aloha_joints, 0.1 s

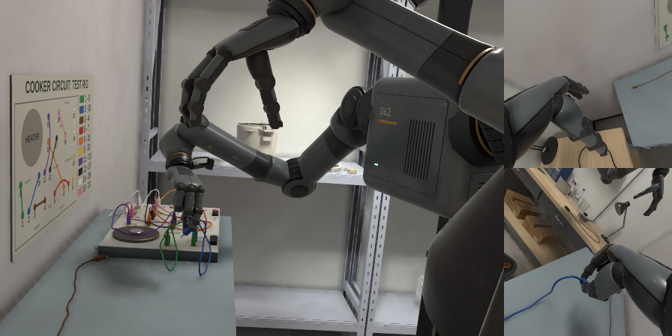R joints 8 42 7 110 96 -94 -67, 479 -258 138, 10 27 -96, -2 96 27, 0, tips 15 38 123, 24 56 124, 6 45 63, -14 43 56. L joints 63 71 -31 124 71 -97 60, 547 184 416, 0 0 -100, -100 0 0, 96, tips 17 13 122, 29 -106 123, 6 -107 125, -18 -107 121. Torso joints 734. Base. Camera 769 811 468, -37 -91 -17, -93 36 8
[1.106, 1.232, -0.538, 2.171, 1.242, -1.694, 1.051, 1.00, 0.017, 0.013, 0.122, 0.029, -0.106, 0.123, 0.006, -0.107, 0.125, -0.018, -0.107, 0.121, 0.133, 0.736, 0.115, 1.913, 1.677, -1.633, -1.176, 0.00, 0.015, 0.038, 0.123, 0.024, 0.056, 0.124, 0.006, 0.045, 0.063, -0.014, 0.043, 0.056, 0.734, 0.000, 0.000, 0.000]

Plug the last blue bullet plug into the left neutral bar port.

[1.107, 1.232, -0.539, 2.171, 1.241, -1.695, 1.051, 1.00, 0.017, 0.013, 0.122, 0.029, -0.106, 0.123, 0.006, -0.107, 0.125, -0.018, -0.107, 0.121, 0.082, 0.777, 0.190, 1.906, 1.662, -1.610, -1.005, 0.00, 0.021, 0.057, 0.115, 0.023, 0.036, 0.115, 0.006, 0.045, 0.064, -0.013, 0.042, 0.056, 0.734, 0.000, 0.000, 0.000]
